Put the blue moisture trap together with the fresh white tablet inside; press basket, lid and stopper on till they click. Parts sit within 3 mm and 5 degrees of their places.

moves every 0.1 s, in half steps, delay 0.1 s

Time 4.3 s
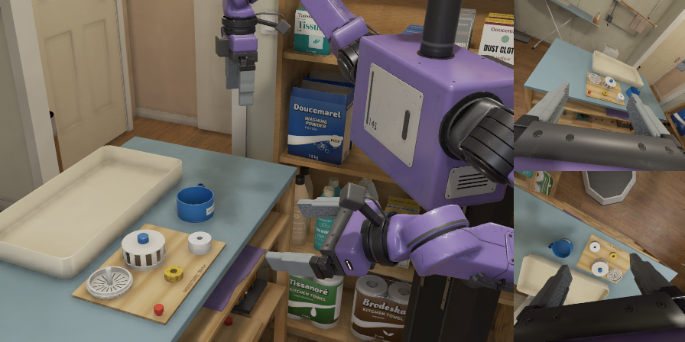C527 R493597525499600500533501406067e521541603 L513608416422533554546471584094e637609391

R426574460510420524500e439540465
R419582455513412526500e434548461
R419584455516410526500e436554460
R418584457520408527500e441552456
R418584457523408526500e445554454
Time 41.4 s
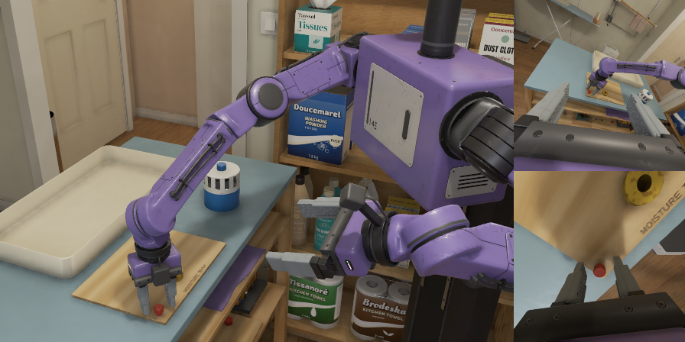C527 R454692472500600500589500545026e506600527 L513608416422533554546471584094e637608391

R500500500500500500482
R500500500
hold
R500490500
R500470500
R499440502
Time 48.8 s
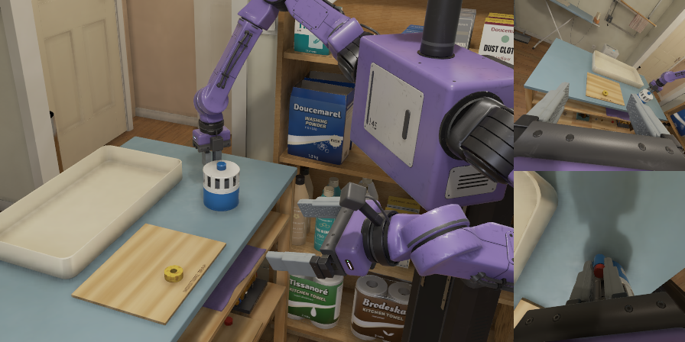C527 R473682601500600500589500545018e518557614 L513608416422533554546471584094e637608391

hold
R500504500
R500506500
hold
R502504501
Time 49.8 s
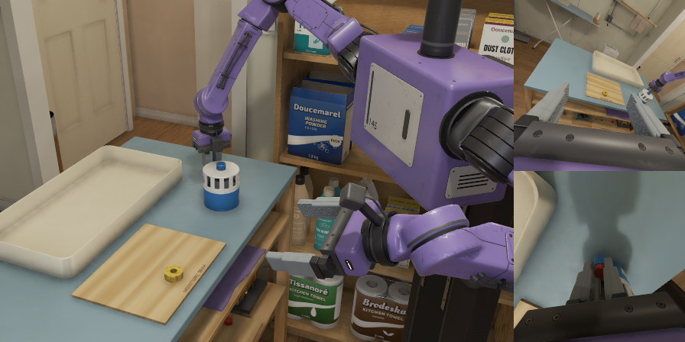C527 R473683602500600500589500545033e518558615 L513608416422533554546471584094e637608391

R499482502
R498462503
R494432508
R493406510
R487384501e555440502
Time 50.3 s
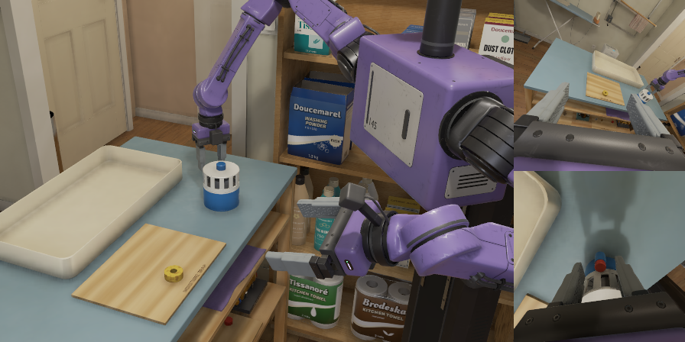C527 R472674603500600500589501545050e523552615 L513608416422533554546471584094e637608391

R484378481e550442491
R473396444e521452473
R466426410e489464456
R459452385e463476445
R458468380e455484439
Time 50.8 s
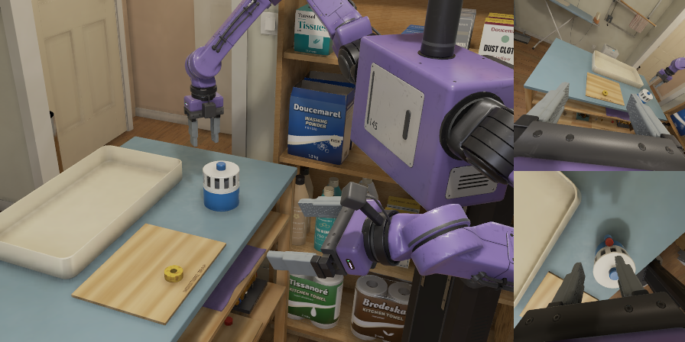C527 R467654591500600500589500545050e526542609 L513607416422533554546471584094e637608391

R462476390e457490443
R471482409e466494451
R483488441
hold
R499498492
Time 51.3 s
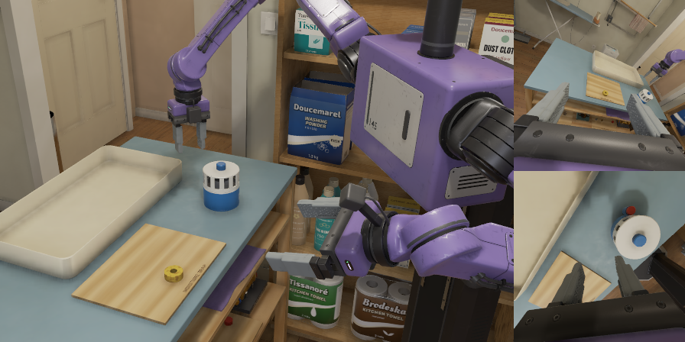C527 R461651574500600500589500545050e519541600 L513608416422533554546471584094e637608391

hold
R500500500
hold
hold
hold
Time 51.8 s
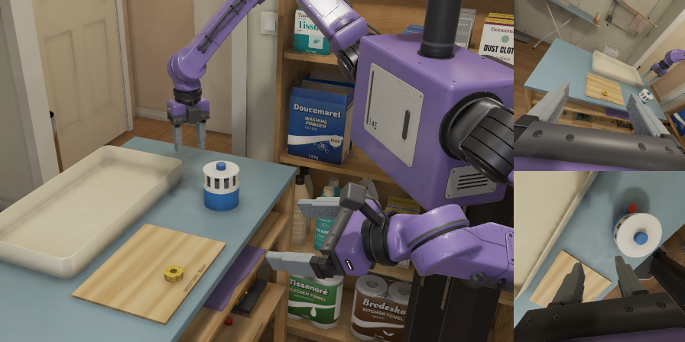C527 R461650574500600500589500545050e520541600 L513608416422533554546471584094e637608391

hold
hold
hold
hold
hold
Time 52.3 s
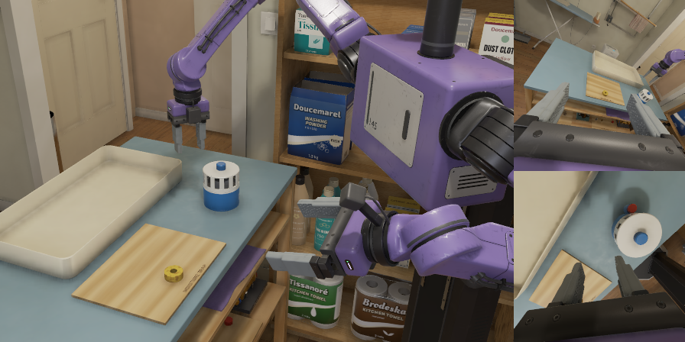C527 R461651574500600500589500545050e520541600 L513608416422533554546471584094e637608391

done
